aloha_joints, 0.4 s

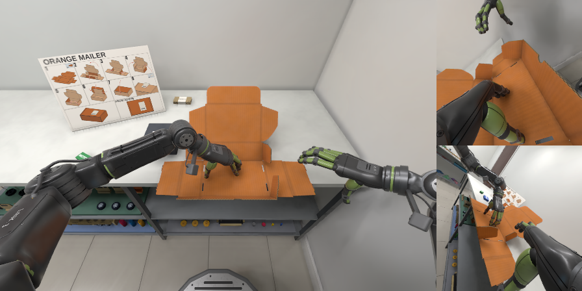R joints -8 38 29 120 93 -80 -43, 371 -295 896, 24 34 -91, 55 72 42, 96, tips 15 -36 107, 21 130 107, 4 130 108, -13 131 104, -30 124 84. L joints 60 27 -71 95 77 -60 -24, 451 -13 816, 2 -1 -100, -13 99 -2, 92, tips 15 6 124, 21 -100 126, 5 -101 125, -12 -104 122, -28 -102 103. Torso joints 369. Base. Head 0 47. Camera 99 -2 1338, 68 0 -73, 0 -100 0
[1.053, 0.472, -1.247, 1.656, 1.351, -1.047, -0.411, 0.96, 0.015, 0.006, 0.124, 0.021, -0.100, 0.126, 0.005, -0.101, 0.125, -0.012, -0.104, 0.122, -0.028, -0.102, 0.103, -0.136, 0.669, 0.502, 2.091, 1.615, -1.397, -0.756, 1.00, 0.015, -0.036, 0.107, 0.021, 0.130, 0.107, 0.004, 0.130, 0.108, -0.013, 0.131, 0.104, -0.030, 0.124, 0.084, 0.369, 0.000, 0.000, 0.000, 0.000, 0.819]

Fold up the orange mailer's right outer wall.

[1.043, 0.470, -1.257, 1.642, 1.345, -1.046, -0.416, 0.99, 0.015, 0.008, 0.124, 0.021, -0.102, 0.125, 0.004, -0.102, 0.125, -0.012, -0.104, 0.122, -0.028, -0.102, 0.104, -0.379, 0.445, 0.674, 1.977, 1.789, -1.457, -1.199, 1.00, 0.015, -0.036, 0.107, 0.021, 0.130, 0.107, 0.004, 0.130, 0.109, -0.013, 0.131, 0.104, -0.030, 0.125, 0.084, 0.369, 0.000, 0.000, 0.000, 0.000, 0.819]
